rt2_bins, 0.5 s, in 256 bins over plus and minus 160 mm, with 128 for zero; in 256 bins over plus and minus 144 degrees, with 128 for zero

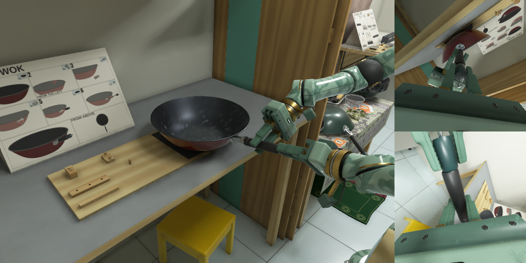R 621 97 103, 53 66 -53, 47 29 84, 23. L 553 141 129, 79 -57 -23, 54 47 69, 22. Base. Camera 624 791 537, 20 -84 -50, -97 -24 1

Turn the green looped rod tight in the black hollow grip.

0 128 128 128 128 128 128 209 128 128 128 132 126 126 254 128 128 128
